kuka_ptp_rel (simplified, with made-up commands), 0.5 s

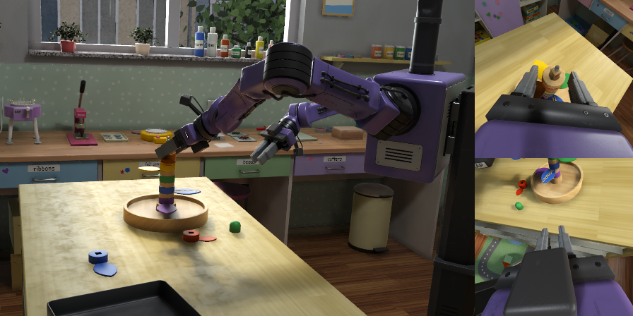R joints 80 49 85 116 -93 -31 6, 489 11 141, 29 76 -58, 93 -36 0, 20. L joints 132 57 33 115 -132 -44 -80, 624 289 191, 82 -1 -57, -1 -100 0, 60. Torso joints 789. Camera -253 1569 543, 45 -86 -23, -88 -47 6

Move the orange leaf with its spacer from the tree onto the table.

R: PTP_REL {A1 -0.01, A2 0.01, A3 0.00, A4 -0.03, A5 0.06, A6 0.01, A7 -0.07}
L: PTP_REL {A1 0.01, A2 -0.05, A3 -0.02, A4 -0.06, A5 0.06, A6 0.07, A7 -0.06}
L: GRIP(44.9)
